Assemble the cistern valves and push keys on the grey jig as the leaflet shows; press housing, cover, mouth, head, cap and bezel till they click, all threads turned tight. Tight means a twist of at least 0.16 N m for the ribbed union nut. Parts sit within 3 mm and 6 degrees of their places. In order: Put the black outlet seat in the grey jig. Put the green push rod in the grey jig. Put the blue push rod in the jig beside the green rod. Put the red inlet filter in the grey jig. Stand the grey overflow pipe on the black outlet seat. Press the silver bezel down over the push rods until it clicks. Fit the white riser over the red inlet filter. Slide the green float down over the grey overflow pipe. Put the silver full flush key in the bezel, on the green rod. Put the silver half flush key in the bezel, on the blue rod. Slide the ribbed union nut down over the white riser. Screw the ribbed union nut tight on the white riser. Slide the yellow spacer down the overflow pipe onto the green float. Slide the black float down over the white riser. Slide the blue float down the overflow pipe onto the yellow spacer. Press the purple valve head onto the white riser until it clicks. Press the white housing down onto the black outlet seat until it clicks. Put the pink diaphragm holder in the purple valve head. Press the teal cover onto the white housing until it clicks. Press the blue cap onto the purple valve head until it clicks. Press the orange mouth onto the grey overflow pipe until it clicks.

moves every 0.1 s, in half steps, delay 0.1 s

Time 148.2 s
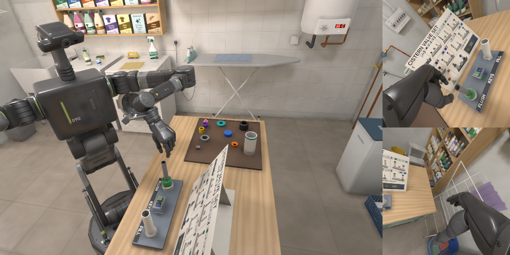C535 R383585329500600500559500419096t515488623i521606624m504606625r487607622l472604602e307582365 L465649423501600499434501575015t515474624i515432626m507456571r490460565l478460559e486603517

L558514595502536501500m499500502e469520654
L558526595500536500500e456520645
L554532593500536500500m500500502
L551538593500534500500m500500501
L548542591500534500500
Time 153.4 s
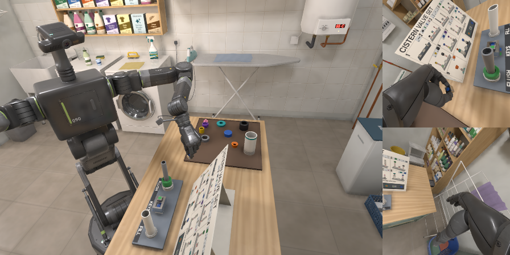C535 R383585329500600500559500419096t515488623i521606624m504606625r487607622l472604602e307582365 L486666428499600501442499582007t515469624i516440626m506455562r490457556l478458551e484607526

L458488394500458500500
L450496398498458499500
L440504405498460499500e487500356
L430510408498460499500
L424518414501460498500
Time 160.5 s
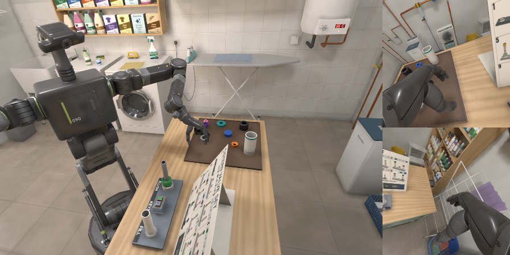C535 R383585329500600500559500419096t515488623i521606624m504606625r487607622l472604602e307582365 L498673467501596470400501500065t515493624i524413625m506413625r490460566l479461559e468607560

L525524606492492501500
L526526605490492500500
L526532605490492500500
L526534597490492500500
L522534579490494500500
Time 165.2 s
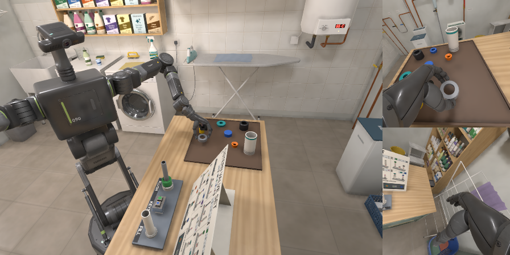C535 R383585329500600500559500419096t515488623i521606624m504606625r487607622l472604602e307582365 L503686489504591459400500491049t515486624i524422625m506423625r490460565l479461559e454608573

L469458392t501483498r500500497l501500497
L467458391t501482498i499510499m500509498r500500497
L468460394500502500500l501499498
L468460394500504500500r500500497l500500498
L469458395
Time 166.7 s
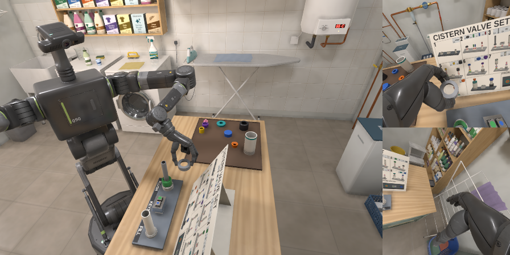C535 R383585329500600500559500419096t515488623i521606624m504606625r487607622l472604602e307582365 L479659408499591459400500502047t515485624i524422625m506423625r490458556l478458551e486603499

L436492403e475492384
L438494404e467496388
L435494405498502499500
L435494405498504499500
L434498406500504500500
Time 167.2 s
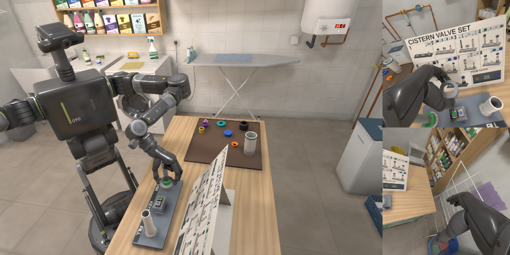C535 R383585328500600500559500419096t515488623i521606624m504606625r487607622l472604602e307582365 L464657383498591460400500504047t515485624i524422625m506423625r490458556l478458551e477603471

L436500408500504500500e441502407
L438502414
L451506431498502499500
L464510450497502500500
L481506474497502500500
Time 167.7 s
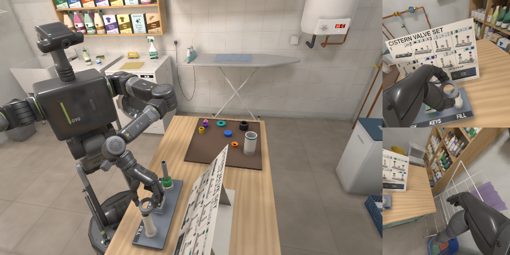C535 R383586328500600500559500419096t515488623i521606624m504606625r487607622l472604602e307582365 L450659362497592460400500506047t515485624i524422625m506423625r490458556l478458551e464605452

hold
hold
hold
hold
hold
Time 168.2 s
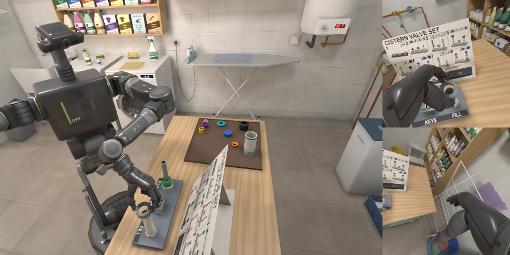C535 R383585329500600500559500419096t515488623i521606624m504606625r487607622l472604602e307582365 L449659361497591459400500507047t515485624i524422625m506423625r490458556l478458551e463605451

hold
L501498506
L503498507
hold
hold
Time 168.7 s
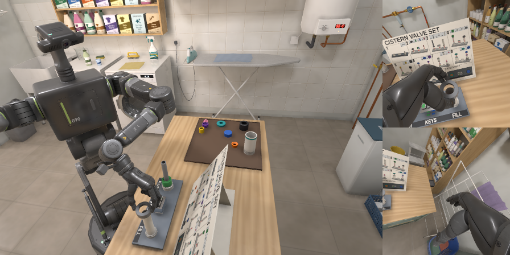C535 R383585328500600500559500419096t515488623i521606624m504606625r487607622l472604602e307582365 L449660362497591459400500507047t515485624i524422625m506423625r490458556l478458551e463605452

hold
L502504504494500498500
L502514504488500496500
L501524506
L502530504496500499500e500514500
L500544503e497520498
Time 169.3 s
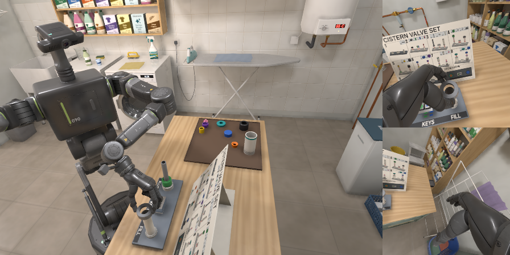C535 R383585328500600500559500419096t515488623i521606624m504606625r487607622l472604602e307582365 L450663362499589455400502507047t515485624i524422625m506423625r490458556l478458551e464608453

L500562503e495530497
L500572503e492540494
L500572503e489540492
L500570503
L499570504
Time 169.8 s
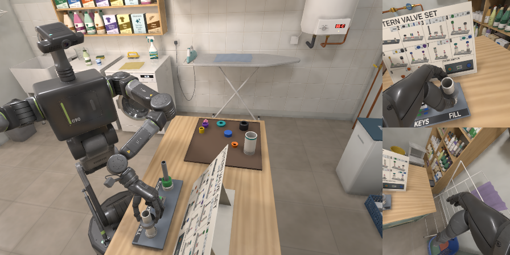C535 R383585328500600500559500419096t515488623i521606624m504606625r487607622l472604602e307582365 L450680362499589455400502507047t515485624i524422625m506423625r490458556l478458551e462617451

L499562504
L500548503
L500526503
hold
L500498503
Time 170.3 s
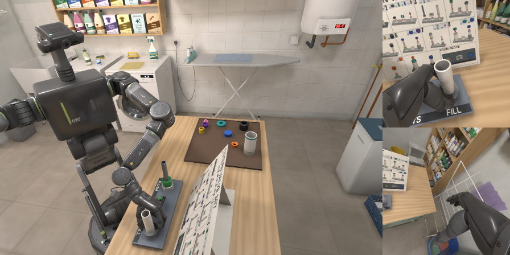C535 R383585328500600500559500419096t515488623i521606624m504606625r487607622l472604602e307582365 L450692362499589454400502507047t515485624i524422625m506424625r490458556l478458551e460624451

hold
hold
Le497482493
Le493462485
Le488448479
Le483444476
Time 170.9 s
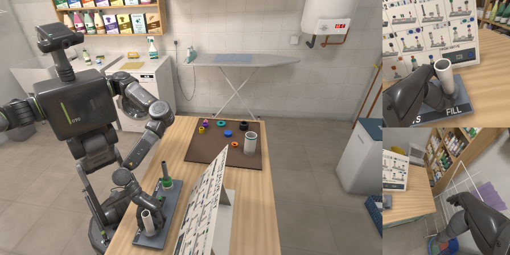C535 R383585328500600500559500419096t515488623i521606624m504606625r487607622l472604602e307582365 L450692362499589454400502507047t515485624i524422625m506424625r490458556l478458551e459618449

Le477444474
Le473446473
Le472448477
hold
hold
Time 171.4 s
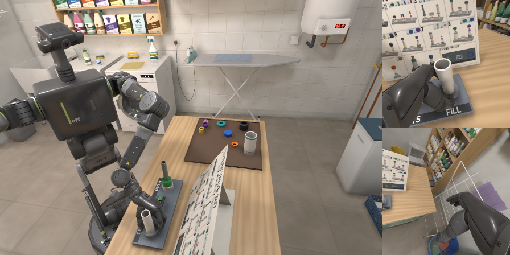C535 R383586328500600500559500419096t515488623i521606624m504606625r487607622l472604602e307583365 L450692362499589454400502507047t515485624i524422625m506424625r490458556l478458551e454605443

hold
L503498502500528500500e531508525
L504500501500560500500e565522556
L508498499500586500500e582530578
L510498497500596500500
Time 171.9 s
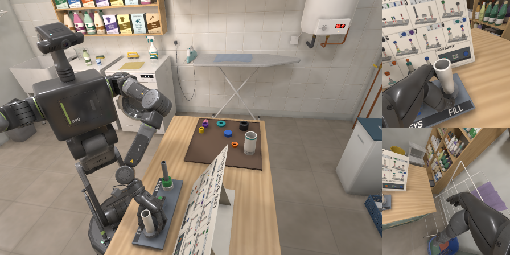C535 R383585328500600500559500419096t515488623i521606624m504606625r487607622l472604602e307582365 L450692362487589457405502533047t515485624i524422625m506423625r490458556l478458551e464608453

L507500497500592500500e543502550
L505498496497578500500
L501498498497548500500
L500498500e502498504
hold
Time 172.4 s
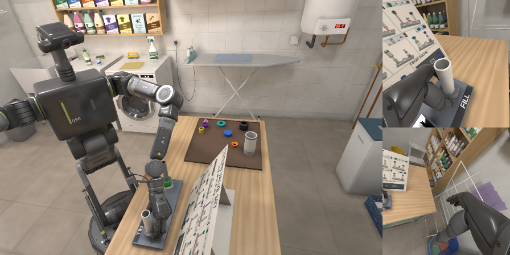C535 R383586328500600500559500419096t515488623i521606624m504606625r487607622l472604602e307582365 L450692361464589472442502582047t515485624i524422625m506424625r490458556l478458551e469607459

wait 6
Lt500491499i500505499m500504499
Lt499500500i500501500m500501500
Lt500501500i500499500m500499500
L497498500500496500500t500501500i500498500m500498500
L495498504508470496500t500501500i500497500m500497500
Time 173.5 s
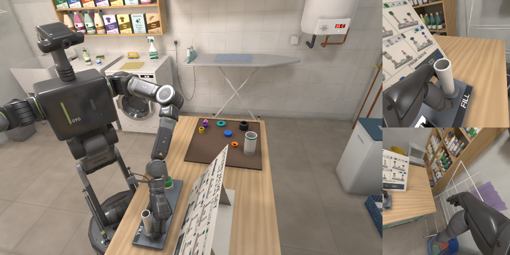C535 R383585328500600500559500419096t515488623i521606624m504606625r487607622l472604602e307582365 L450692361464589472442502581050t515487624i524421625m506423625r490458556l478458551e470608459

L494498505513438492500t500502500i500497500m500497500e476504471
L491496506512410494500t501504500i500496500m500495500r500500503l500501501e461512455
L492494504505394496500t500503500r500501504l501503503e448538446
L489496505501384498500t500501500r501503504l501502505e433566440
L491498506498384499500r500501505l500500504e416572435
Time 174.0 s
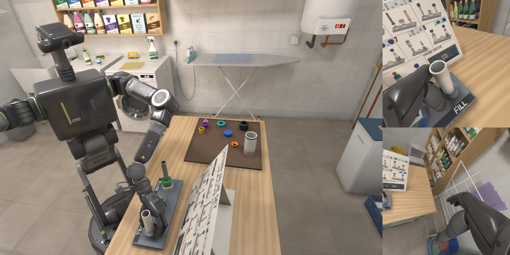C535 R383585328500600500559500419096t515488623i521606624m504606625r487607622l472604602e307582365 L450692361488592463404500530059t515491624i524416625m506417625r490459559l478461554e460615449

L492500504498388499500l500500503e397564431
L492498501500396500500r500500504e383566436
L492498501500414500500r500500502l501500502e387562452
L495500507503436500500r500500502e401548466
L500500507501464498500l500500502
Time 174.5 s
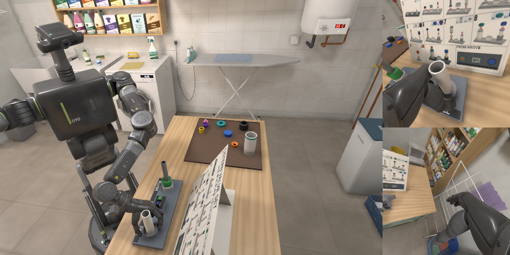C535 R383586328500600500559500419096t515488623i521606624m504606625r487607622l472604602e307582365 L449692361520592467415500447059t515490624i524416625m506416625r490460565l479461558e435630436

Lr500500501
hold
hold
Ll501500500
hold
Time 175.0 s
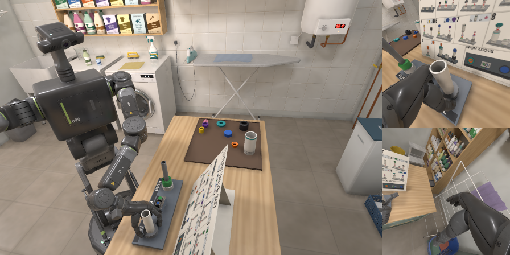C535 R383585329500600500559500419096t515488623i521606624m504606625r487607622l472604602e307582365 L449692362524592469421500439059t515490624i524416625m506416625r490460566l478461560e432631435

hold
L500496503
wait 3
Lt500497500i500503500m500502500
Lt500495500i500505500m500505500
Li500505500
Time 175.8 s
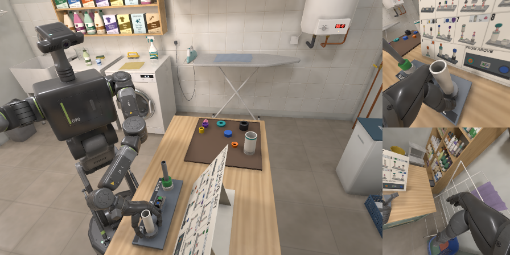C535 R383585328500600500559500419096t515488623i521606624m504606625r487607622l472604602e307582365 L449692361524592469421500439057t515489624i524418625m506417625r490460566l479461559e433631435

L501498506500502500500t500496500i500505500m500505500
L502498504500518500500t500496500i500505500m500505500
L504498505500540500500t500501500i500499500e561508531
L507498505499568502500t500498500i500502500m500501500
L509498504499590502500t500490499i499505499m500503499r500500498l500500499
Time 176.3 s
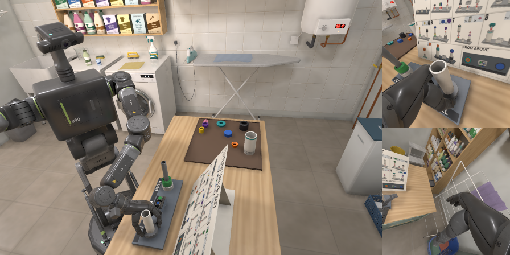C535 R383585328500600500559500419096t515488623i521606624m504606625r487607622l472604602e307582365 L449692362518592466411501454050t515487625i524421625m506423625r490460566l479461559e444632441

L510498503500604500500t501483497i499509499m500506498r500500497l500500497
L509498501500612500500t501482497m500507498
L508498499500616500500t501481497i499509499m500508498r500500497l501500497e592474585
L508498499499616502500r500500497
L507498497500604503500l501499498
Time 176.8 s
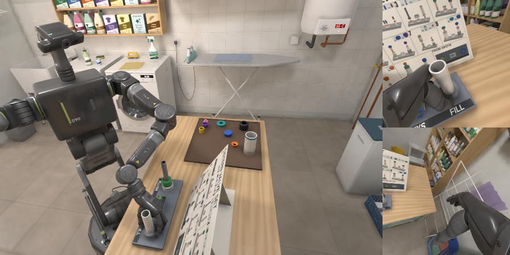C535 R383585329500600500559500419096t515488623i521606624m504606625r487607622l472604602e307582365 L450692361483592466410500544047t515485624i524423625m506423625r490460562l479461556e468627461

L504498498499588502500r500500497l500500498e527468524
L502498497499574502500
L502498497499560502500m500509499r500499497l500500498
L502496497499550502500
L502496497500544500500
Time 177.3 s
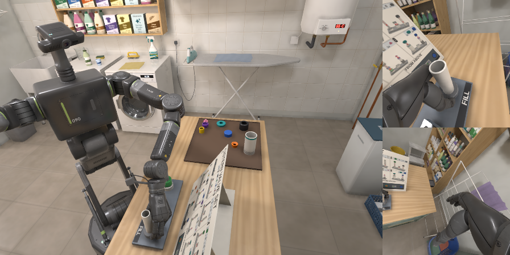C535 R383585328500600500559500419096t515488623i521606624m504606625r487607622l472604602e307582365 L450692361465592484458499591047t515485624i524422625m506423625r490459558l479460553e472620464

L501496496498544499500t500483497m501509498r500499498l500499499
L501496496500548500500e477560491
L501498496500554500500
L500498497499554502500r499498499l500499499
L498496499497548500500
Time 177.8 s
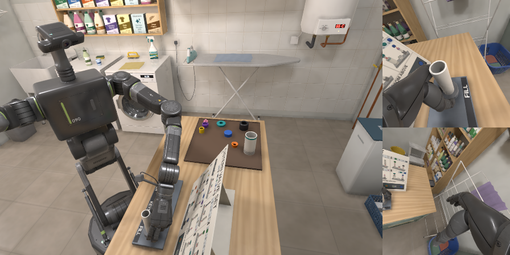C535 R383585329500600500559500419096t515488623i521606624m504606625r487607622l472604602e307582365 L450692360461592500498499600047t515486624i524423625m506424625r490458556l478459552e465631459

L497496500500530500500
L499496502
L499496502500504500500
hold
hold
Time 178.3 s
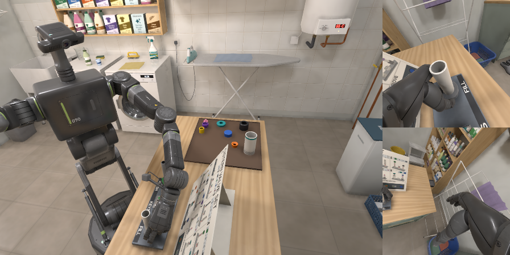C535 R383585328500600500559500419096t515488623i521606624m504606625r487607622l472604602e307582365 L450692360461592507516500599047t514486624i524423625m506424625r490457556l478458551e461632455

Lt502482497i499507499m500507498
Lt501491499i500504499m500503499
Lt500501500i500499500m500500501
Lm500499500
L500496503500496500500t500501500i500498500m500498500
L501498506500480500500t500501500i500498500m500498500
L503498507501464498500t500502500i500496500m500497500
L501498508500452500500t501504500i500495500m500495500r500501502l500501501
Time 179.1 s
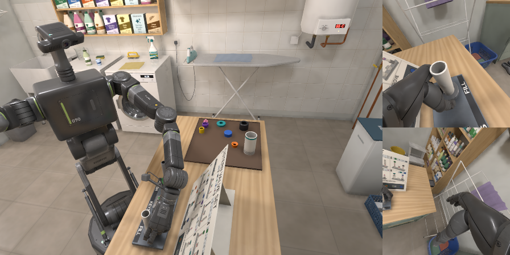C535 R383585328500600500559500419096t515488623i521606624m504606625r487607622l472604602e307582365 L450692360461592503508500600053t514489624i524421625m506421625r490457556l478458551e465632459

L500498507498446499500t501502500m500495500r500502506l501502505e538456529
L499498509498448499500t501500500r500502504l500501504
L497498508499452502500r500501507l501502504e517456507
L497498508500450503500r500501505l501502503e509486509
L497498508500446503500r500501505l501501503e504506508
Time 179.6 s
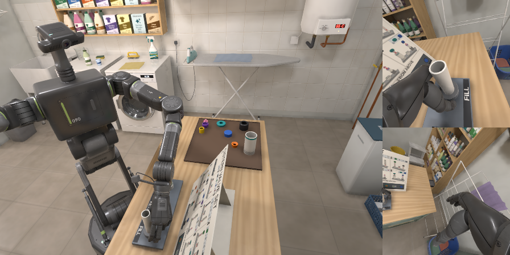C535 R383585329500600500559500419096t515488623i521606624m504606625r487607622l472604602e307582365 L450692361464592487466500594059t515491624i524416625m506416625r490459563l478461556e472622464

L497498508500436500500r500500502e497536508
L497498508500426500500r500500501e487548501
L498496506498412499500l500500501e471548479
L495496504498398499500
L492498504498386499500e429534427
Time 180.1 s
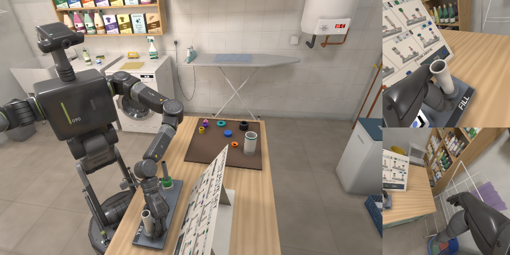C535 R383585329500600500559500419096t515488623i521606624m504606625r487607622l472604602e307582365 L450692362478592468417500556059t515490624i524416625m506416625r490460566l478462559e467632462

L490498503500382500500e408526412
L490498503501384498500e390520409
L489498502503390500500e376508409
L489500505503406500500e379494421
L492498504502424501500
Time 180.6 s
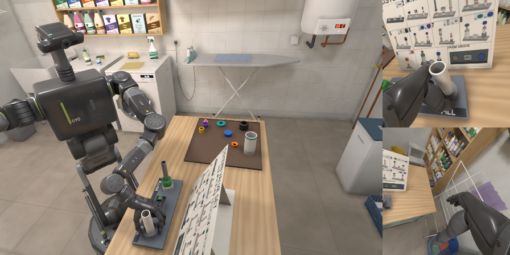C535 R383586328500600500559500419096t515488623i521606624m504606625r487607622l472604602e307582365 L449692361514592463407500464059t515490624i524416625m506416625r490460566l478462559e442635441

L497498505500452500500
L498498506500478500500
hold
hold
hold
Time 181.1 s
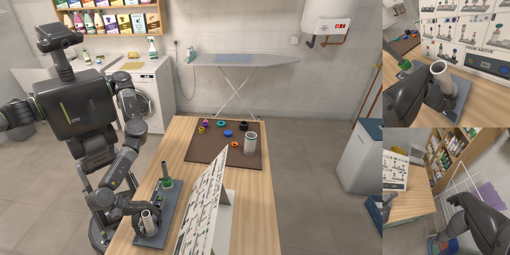C535 R383585329500600500559500419096t515488623i521606624m504606625r487607622l472604602e307582365 L449692362524592469421500439059t515490624i524416625m506416625r490460566l478462559e432634437

L499498502t500497500i500503500m500503500
Lt500495500i500505500m500505500
Lt500495500i500505500m500505500
L500498503500502500500t500495500i500505500m500505500
L500498503500518500500t500501500i499500500m500505500
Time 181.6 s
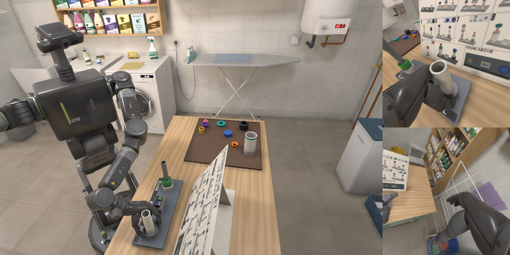C535 R383585328500600500559500419096t515488623i521606624m504606625r487607622l472604602e307582365 L449692361524592469421500439051t515486624i524421625m506421625r490460566l478462559e432634436

L503498502500540500500t499500500m500501500
L506500502502568501500t500493499i499504500m500503499r500500499l501499500
L508500503500590500500t501486498i500508499m500506498r500500497l501499498e611494565
L509498504500604500500t501483498i500509499m500509498e618484579
L509498501500610500500r500500497l501500497e607478584
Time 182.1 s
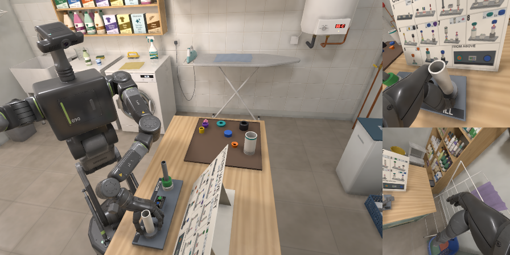C535 R383585329500600500559500419096t515488623i521606624m504606625r487607622l472604602e307582365 L449692361506592462401500486048t515485624i524422625m506422625r490460564l479461558e454634450

L510498500500614500500t501482497i499509499m500509498r500500497e593474583
L508498499499612502500l500500498e574470572
L507500497500600503500r500500497l500500498
L505500496500590503500
L503498495499578502500r500499497l500499498
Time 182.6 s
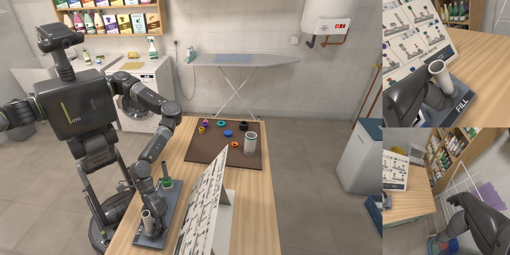C535 R383585329500600500559500419096t515488623i521606624m504606625r487607622l472604602e307582365 L450692361473592473429499570047t515484624i524422625m506423625r490460560l479461554e471627465

L502498497497564500500
L502498497498554499500
L502498497498548499500r500499498l500499498
L502498494500548500500
L501498496500550500500
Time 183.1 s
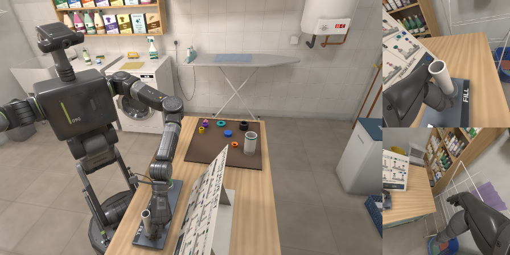C535 R383585329500600500559500419096t515488623i521606624m504606625r487607622l472604602e307582365 L450692361463592490473500596047t515485624i524423625m506423625r490459557l478459552e470626464

L501498496500554500500r500499499l500499499
L501498496500552500500
L500498497499546502500
L498498499499528502500t499481497i499507499m501506499r499499500
hold
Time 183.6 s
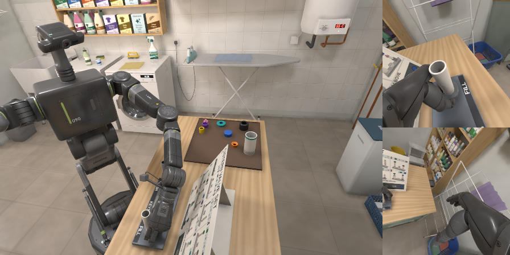C535 R383585329500600500559500419096t515488623i521606624m504606625r487607622l472604602e307582365 L450692360461592505514500599047t516486624i524424625m506424625r490458556l478458550e461633455

hold
hold
L500498503
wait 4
L499498502t499490499i500503500m500503500
Lt500501500i500501500m500501500
Li500499500m500499500
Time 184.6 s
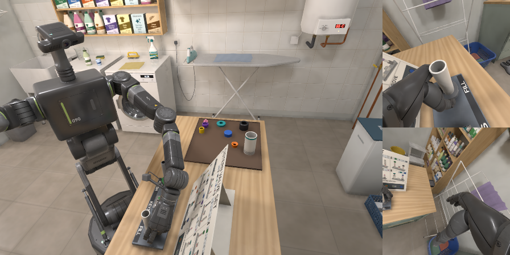C535 R383585329500600500559500419096t515488623i521606624m504606625r487607622l472604602e307582365 L450692360461592506516500599049t516487624i524423625m506424625r489457556l478458550e461633455

L499498502501498498500t500501500i500498500m500498500
L500498503501482498500t500501500i500497500m500497500
L501496506500464500500t500502500i500497500m500497500
L500496507500450500500t500503500i500495500m500495500r500502503l501502503
L499496509500446500500t500502500r501503504l500501503
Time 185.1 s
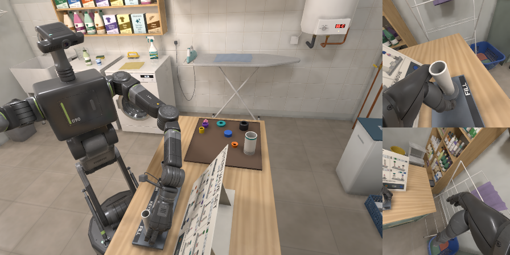C535 R383585328500600500559500419096t515488623i521606624m504606625r487607622l472604602e307582365 L450692360462592499495499600057t515491624i524419625m507420625r490458557l478458551e467631461

L499498509497448500500t500501500m500497500r500502507l501502505e530452516
L498498506499450502500t500499500l500501503e519452508
L497498508500450503500t500498500m500499500r500500504l501502503e509474504
L497498508502448501500l501501503e504500505
L497500508500438500500r500500502e498518503
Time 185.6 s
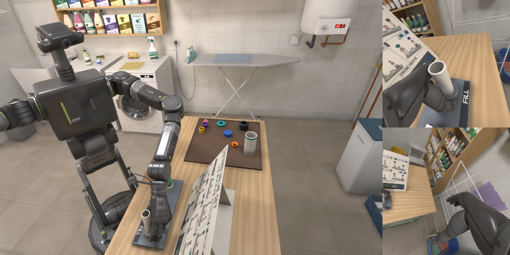C535 R383585328500600500559500419096t515488623i521606624m504606625r487607622l472604602e307582365 L450692361466592483453499588059t515491624i524417625m507417625r490460564l479461557e472623465

L497498505498428499500r500500502e489526495
L497494505498418499500l500500501
L494496505498402499500l500500501
L494496505500390500500e434532434
L490498503500384500500e411526415
